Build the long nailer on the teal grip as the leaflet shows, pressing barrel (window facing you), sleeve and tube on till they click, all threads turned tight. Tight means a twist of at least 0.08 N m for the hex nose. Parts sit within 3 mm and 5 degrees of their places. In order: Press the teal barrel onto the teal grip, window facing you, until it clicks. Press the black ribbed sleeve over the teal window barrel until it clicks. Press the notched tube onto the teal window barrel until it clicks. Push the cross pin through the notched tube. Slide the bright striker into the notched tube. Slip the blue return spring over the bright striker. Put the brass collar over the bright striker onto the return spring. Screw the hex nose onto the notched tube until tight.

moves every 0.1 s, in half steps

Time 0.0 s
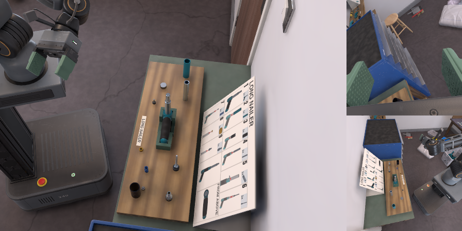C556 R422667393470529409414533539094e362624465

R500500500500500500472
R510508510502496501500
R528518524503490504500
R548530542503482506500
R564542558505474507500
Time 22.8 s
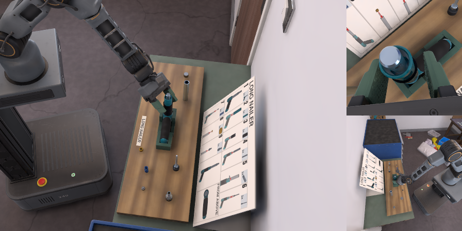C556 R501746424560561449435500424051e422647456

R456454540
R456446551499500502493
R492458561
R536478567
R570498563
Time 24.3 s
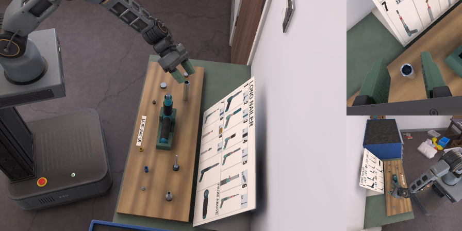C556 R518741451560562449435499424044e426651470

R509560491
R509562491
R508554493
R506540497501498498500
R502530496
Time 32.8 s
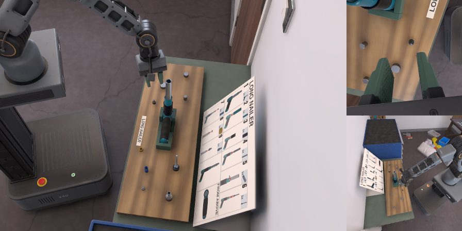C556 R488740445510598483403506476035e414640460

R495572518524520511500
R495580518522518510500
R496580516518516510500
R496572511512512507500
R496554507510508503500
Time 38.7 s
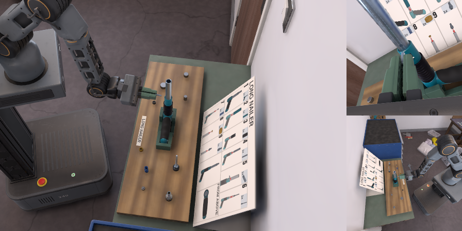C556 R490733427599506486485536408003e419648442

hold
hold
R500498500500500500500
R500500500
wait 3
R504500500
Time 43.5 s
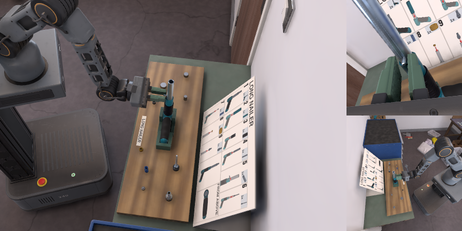C556 R498733426599504488487534407013e423651442

R480500503502500505500
R483500502502500505500
hold
R500500500
R500500500500500500487
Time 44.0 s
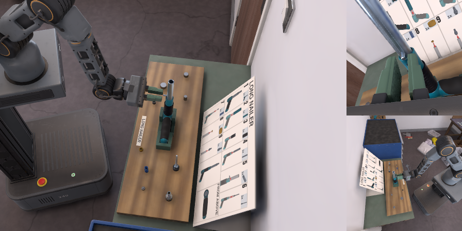C556 R495733426599507488486535407013e421649442

hold
hold
hold
hold
hold
R502500501
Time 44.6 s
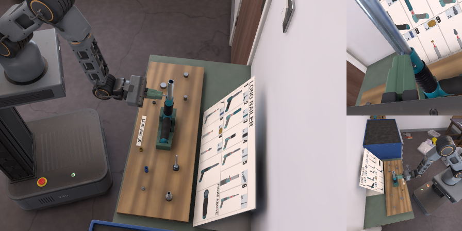C556 R495733426599507488486535407000e421649442

R504500500
R509500500
R510500499
R510500499
R508500498
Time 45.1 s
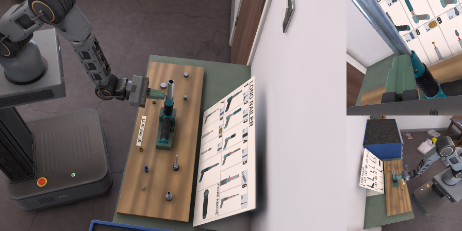C556 R497733426599507488486535407000e421650442

R508500498
R510500499
R507500499
hold
R504500500
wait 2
R483498502
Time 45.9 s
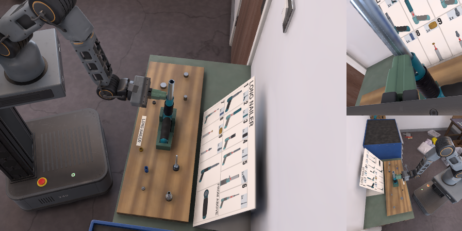C556 R498733426599507487486535407000e422650443

R462498500499498502534
R460500474494498511500
R479506443490498522500
R506512419488496530500
R526516410489496533500
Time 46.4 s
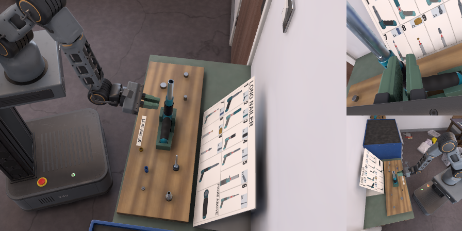C556 R493734415597520489484526405014e415647437

R536518404488496534500
R538518405486496534500
R536516405486496534500
R535516407486496534500
R531514414488498530500
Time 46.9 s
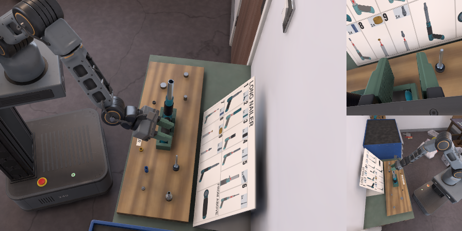C556 R503739390587547488482509402034e415651428

R527510426491498525500
R521508445492500519500
R513506464493500512500
R506502485
hold
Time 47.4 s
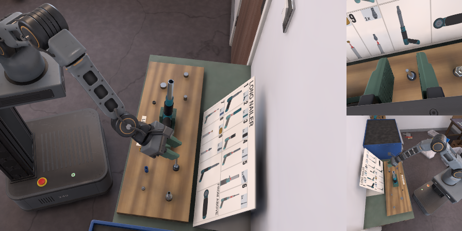C556 R508740377579559485482499402034e417657424

hold
R502500501
hold
hold
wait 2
R502516501500500500490
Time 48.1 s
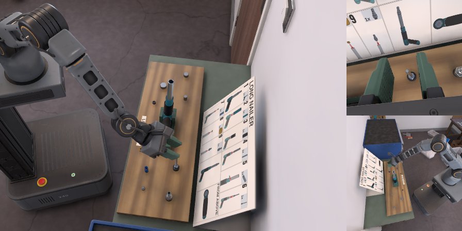C556 R508740377580559485482500402034e417657424

R507532499
R510540499
R508538498
R507530499
R504522500500500500476
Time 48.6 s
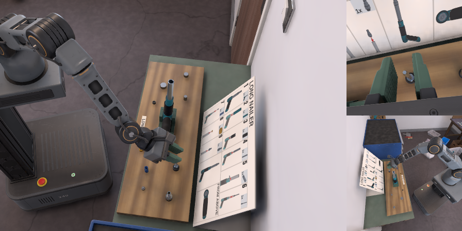C556 R510749376580559485482500402024e421663422

R503510499
hold
R500500500
hold
R500500500502500501500
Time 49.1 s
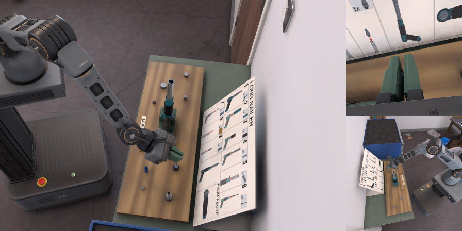C556 R510751376580559485482500402005e421664422

hold
hold
R500478500
R500454500
R499436502
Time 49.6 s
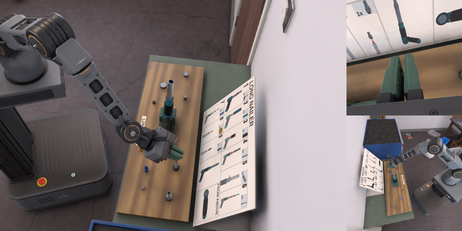C556 R510748376579559486482500402005e420662423

R499432506
R493428521500498500500
R483426543500494500500
R474426565500492500500
R469432579499492502500
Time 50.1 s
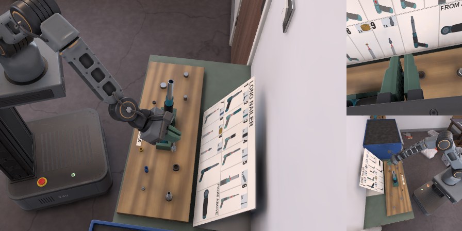C556 R507727385580559488485500401005e412647431

R467436587499490502500
R467436587502490501500
R468436585502488501500
R469434586499488502500
R475432587499488502500
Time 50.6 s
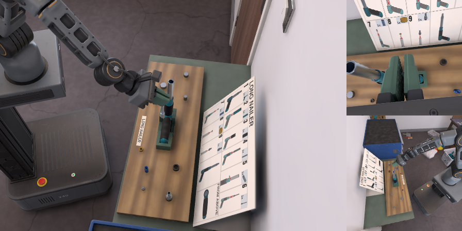C556 R497710407580560495494500400005e397633446

R483428586502488501500
R495426584502488501500
R507426579502488501500
R523430567502490501500
R532440549502490501500
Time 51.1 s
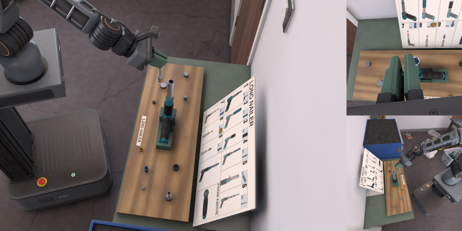C556 R497691429579561504504500400005e386627456

R534458530
R527474517500496500500
R517488507
hold
hold
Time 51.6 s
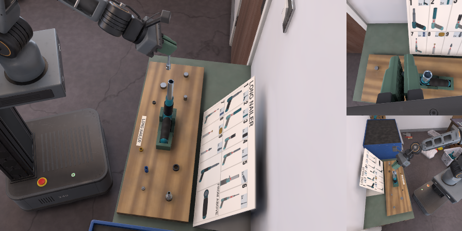C556 R503684433579561506508500400005e388627456

hold
R504504484
R508508468
R511512458502500501500
R509512459
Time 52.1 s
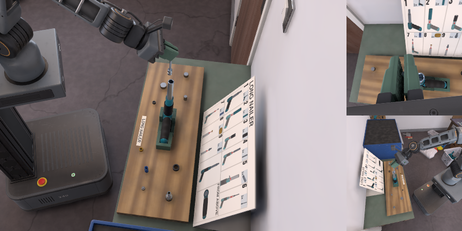C556 R504686428579561507508501400005e391628454

R506516472
R503516486
R500516496
R500512500
R499508502
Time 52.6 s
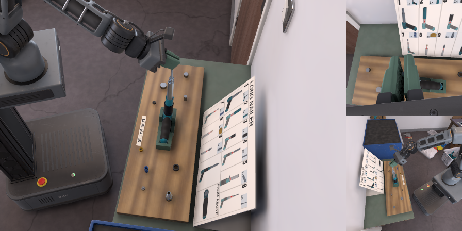C556 R505689424579561507508501400005e393630452

hold
R500500500
hold
R500502500
R498518499
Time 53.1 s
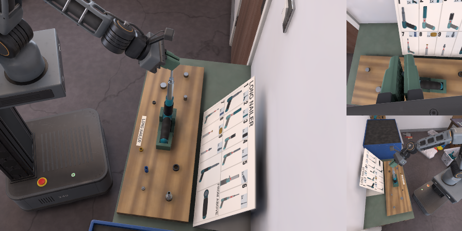C556 R505691424579561507508501400005e394630452

R497534501
R495542502
R492544502499500497500
R489544503
R489542503499500497500
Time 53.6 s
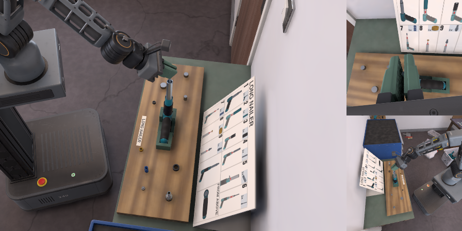C556 R503702424580560507508501400005e396631451

R494534503
R496526503
R499514502
hold
R500500500
hold
R500500500500500500520
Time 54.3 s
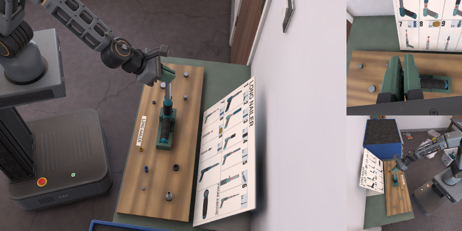C556 R503707425580560507508500400005e398632450

hold
hold
hold
hold
hold
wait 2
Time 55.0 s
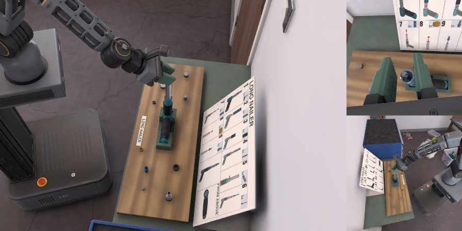C556 R503707425580560507508500400025e398632450

R479500497500500500511
R455502494
R437512482
R431528467500502500500
R451550448500506500500
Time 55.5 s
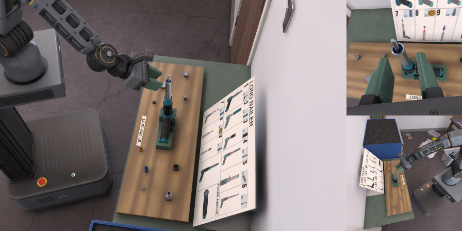C556 R491710421580559506508500400036e391629450

R474566436499508502500
R486576429501508503500
R489576428499506502500
R489574428499506502500
R489574428500508500500
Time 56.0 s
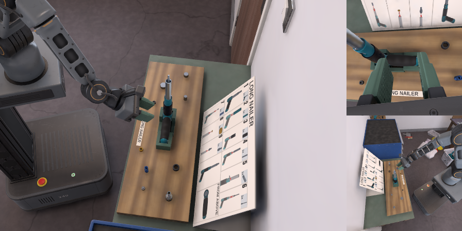C556 R486729402580560501501500400036e401637437

R489574428500508500500
R489574428499508502500
R489574428499508502500
R490572431499508502500
R490564440499508502500
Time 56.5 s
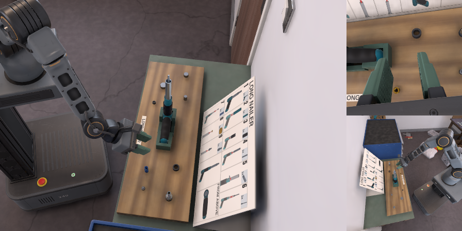C556 R483749383579561496494500400036e408651421

R491552450500506500500
R493538462500504500500
R496526475
R498512487500502500500
hold
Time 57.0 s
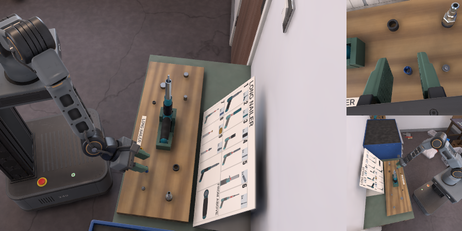C556 R482758374579561493491500400036e410659414

hold
hold
R506516501499500502493
R512530500
R514532499
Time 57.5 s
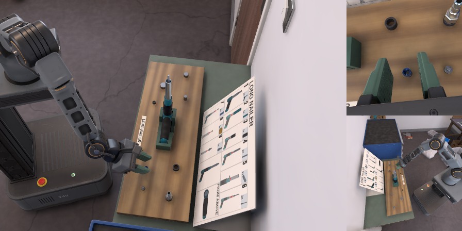C556 R484762373578562493491500400036e412661414

R510524499
R504512500
hold
R500500500
R500500500500500500471
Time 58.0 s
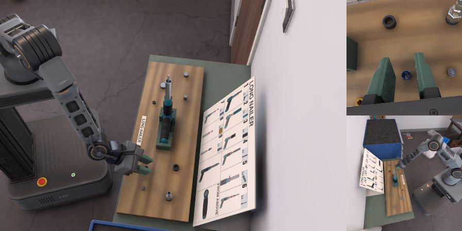C556 R485764374578562493491500400025e413664413

hold
hold
hold
hold
hold
R500478500
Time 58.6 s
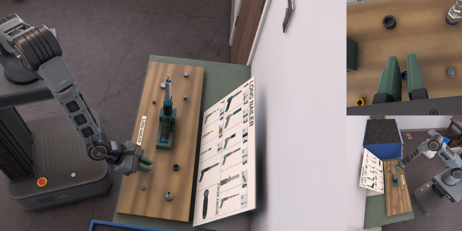C556 R485764374578562493491500400012e413664413

R500458500
R500442500
R501438503
R504430514
R508422527501498498500
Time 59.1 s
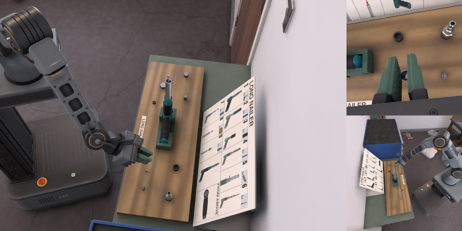C556 R485747375578562493491500400012e409654418

R511420547500496500500
R513420560500494500500
R516420568500494500500
R515422569502494501500
R516424570502494501500
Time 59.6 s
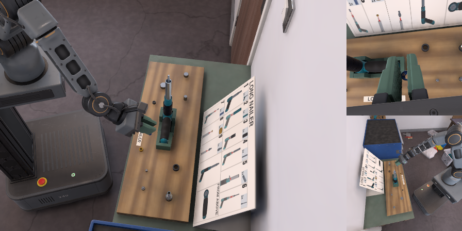C556 R488726392579562497496500400012e402640433

R517426573500492500500
R518428576500492500500
R518430576500494500500
R518430576501494498500
R519432579501492498500
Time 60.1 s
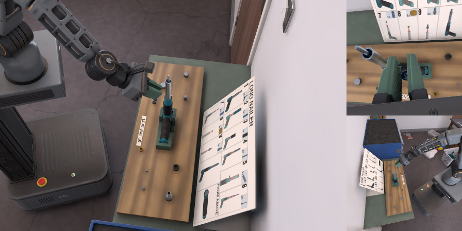C556 R493707413579561501502500400012e394631447

R518434580500492500500
R518438580500492500500
R515446572500494500500
R513456560502496501500
R510468544502496501500
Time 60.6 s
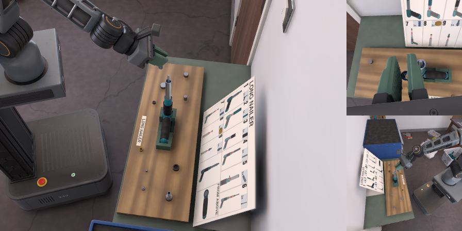C556 R497692431578562505507500400012e386627456

R508478532
R505490516
hold
hold
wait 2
R510504482
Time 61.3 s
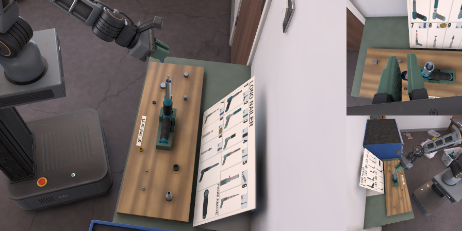C556 R497691434578562506508500400012e385627457

R519508465
R524514456501500498500
R521514457
R515516472
R507518488
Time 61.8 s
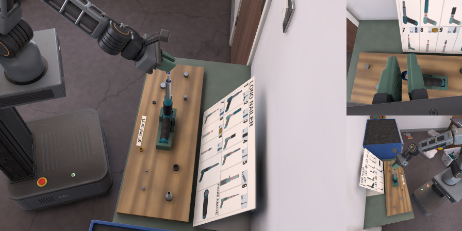C556 R502694425579561507508501400012e392629453

R501518498
R500514500
R500510500
hold
hold
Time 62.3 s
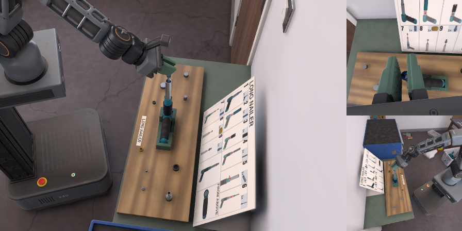C556 R503697425579561507508501400012e394630452

hold
R500502500
R500506500
R500508500
R500510500
R498510499
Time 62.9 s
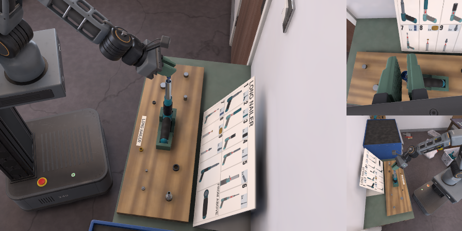C556 R503699425579561507508500400012e394630452

R498510499
R500510500
R500512500
R500510500
R500510500
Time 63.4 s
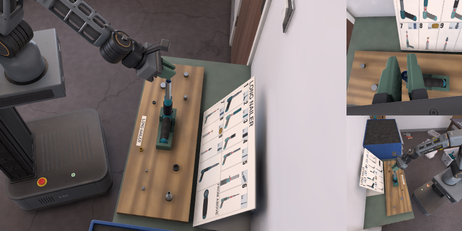C556 R503701425579561507508500400012e395631451

R500510500
R500510500
R500510500
R500510500
R500510500
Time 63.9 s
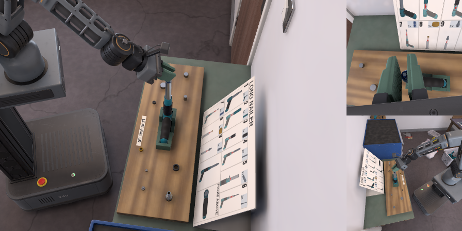C556 R503704425579561507508501400012e397631451

R500510500
R500510500
R500510500
R500508500
hold
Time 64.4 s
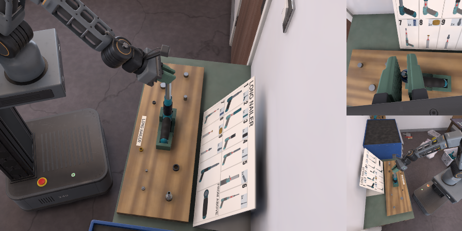C556 R503707425579561507508501400012e398632450

hold
hold
R500500500500500500519
hold
hold
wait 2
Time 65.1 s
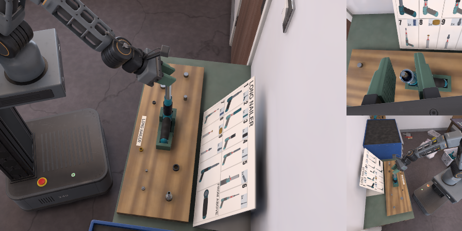C556 R503707425579561507508501400031e398632450

hold
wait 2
R476500498500500500508
R451502494
R431518485
R428542474499500502500
